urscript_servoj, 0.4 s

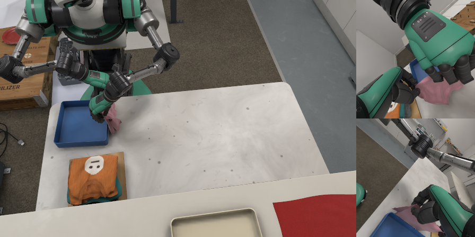R joints 90 26 -60 104 91 -78 -18, 472 69 161, 2 2 -100, -2 100 2, 0, tips 16 44 122, 20 58 125, 4 57 124, -12 53 122, -28 55 110. L joints 91 28 -52 81 92 -90 -41, 593 67 161, 3 4 -100, -2 100 4, 0, tips 16 -45 122, 19 -60 126, 4 -57 125, -13 -52 122, -28 -55 109. Torso joints 123. Base. Camera 1228 280 1093, -53 8 -85, 12 99 2
servoj([1.5755, 0.4501, -1.0434, 1.8230, 1.5800, -1.3600, -0.3196]) # right
rq_move(255) # right
set_thumb([0.016, 0.044, 0.122]) # right
set_index([0.020, 0.058, 0.125]) # right
set_middle([0.004, 0.057, 0.124]) # right
set_ring([-0.012, 0.053, 0.122]) # right
set_little([-0.028, 0.055, 0.110]) # right
servoj([1.5838, 0.4881, -0.9029, 1.4094, 1.5994, -1.5692, -0.7203]) # left
rq_move(255) # left
set_thumb([0.016, -0.045, 0.122]) # left
set_index([0.019, -0.060, 0.126]) # left
set_middle([0.004, -0.057, 0.125]) # left
set_ring([-0.013, -0.052, 0.122]) # left
set_little([-0.028, -0.055, 0.109]) # left
set_torso([0.123])
set_base([0.000, 0.000, 0.0000])

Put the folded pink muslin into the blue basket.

servoj([1.4971, 0.5546, -1.0202, 1.9025, 1.5767, -1.3158, -0.3764]) # right
set_thumb([0.019, 0.067, 0.110]) # right
set_index([0.020, 0.041, 0.118]) # right
set_middle([0.004, 0.051, 0.121]) # right
set_ring([-0.012, 0.053, 0.121]) # right
servoj([1.5661, 0.4428, -0.9419, 1.4290, 1.5312, -1.5178, -0.6907]) # left
set_thumb([0.019, -0.070, 0.109]) # left
set_index([0.020, -0.041, 0.118]) # left
set_middle([0.004, -0.049, 0.122]) # left
set_ring([-0.013, -0.053, 0.122]) # left
set_little([-0.028, -0.054, 0.109]) # left
